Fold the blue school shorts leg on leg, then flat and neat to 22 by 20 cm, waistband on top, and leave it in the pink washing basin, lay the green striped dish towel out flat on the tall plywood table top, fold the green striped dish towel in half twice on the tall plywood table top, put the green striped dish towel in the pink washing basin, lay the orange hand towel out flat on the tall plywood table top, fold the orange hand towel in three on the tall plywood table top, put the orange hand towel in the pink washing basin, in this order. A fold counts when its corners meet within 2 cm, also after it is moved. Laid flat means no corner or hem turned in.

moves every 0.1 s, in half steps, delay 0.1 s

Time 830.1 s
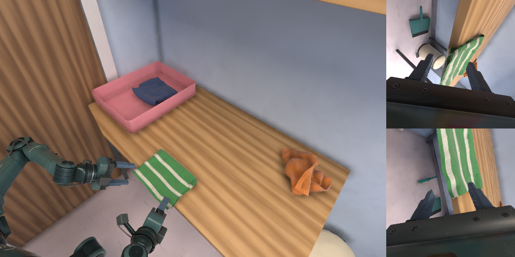C546 R478678325521550584539417540069e508636218 L444676357579552532539417540069e337664376

R502514504506500494500 L502514504505500496500
R502506501
hold
hold
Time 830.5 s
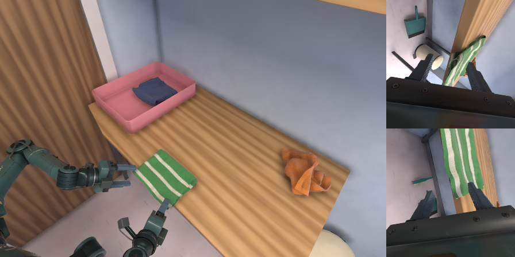C546 R478680325523548585537415538069e508639218 L445678357580550533537415538069e336666375

R502500501
R502500504 L503500502
R506500506 L507500504
R508500507 L508502507
R507500509 L508502507
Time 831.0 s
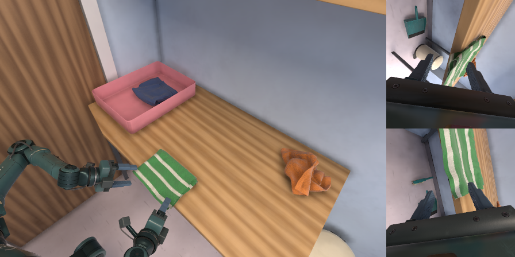C546 R479680326523548585537415538069e508639219 L446678358580550533537415538069e337666375

R507500509 L508502507
R508500510 L509502508
R509500508 L509502508501500498500
R508502510 L508500507
